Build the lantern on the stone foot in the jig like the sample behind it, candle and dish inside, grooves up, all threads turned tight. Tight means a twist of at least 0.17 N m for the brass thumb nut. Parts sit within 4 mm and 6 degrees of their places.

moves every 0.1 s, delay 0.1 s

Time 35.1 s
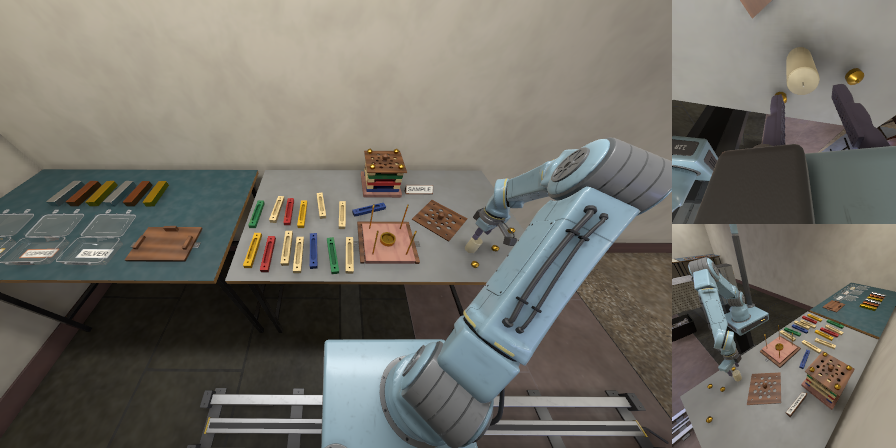C549 R620654370500600500590500543048e595550315

R500515500500501500500
R500519500
R500520500
R501518500
R501512501
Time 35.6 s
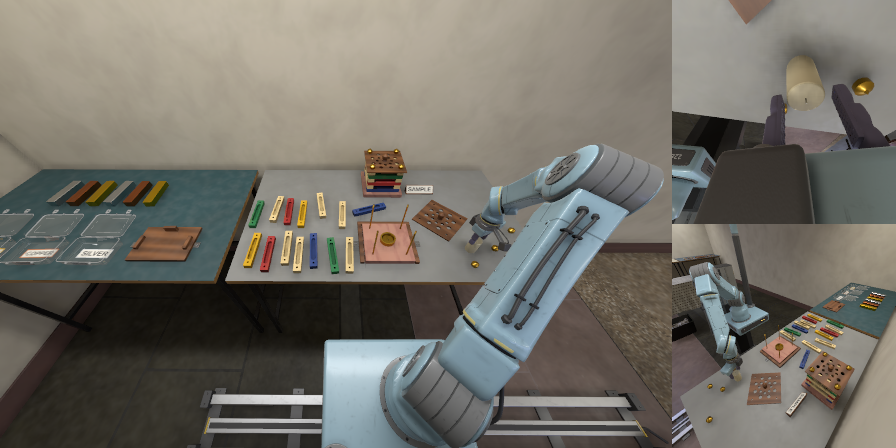C549 R620664370500600500591500542048e597555318

R501508500500500500487
R501504500
R502501501
hold
hold
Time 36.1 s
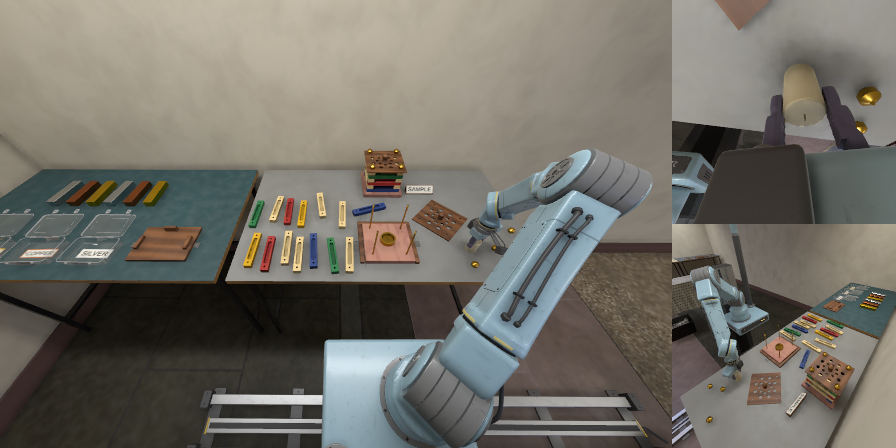C549 R621666371500600500591500542037e598556320

R500500499500500500496
hold
hold
hold
R500494500
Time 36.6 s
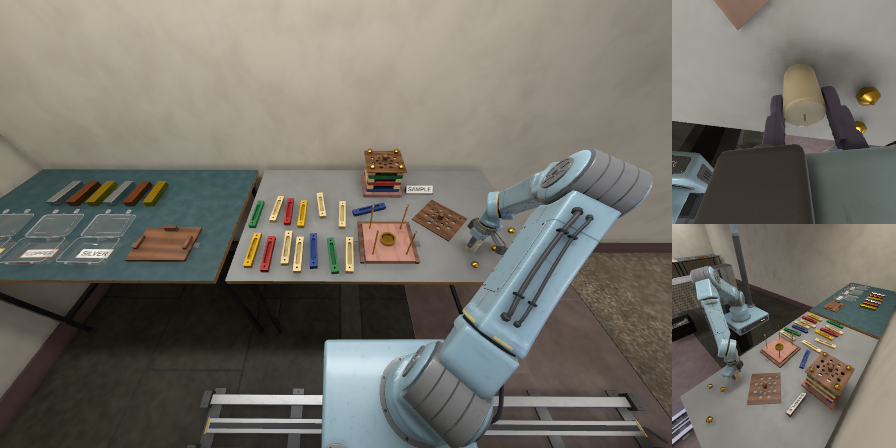C549 R621666371500600500591501542037e598556319

R500487500
R499473501
R496461501
R484458501
R471462502
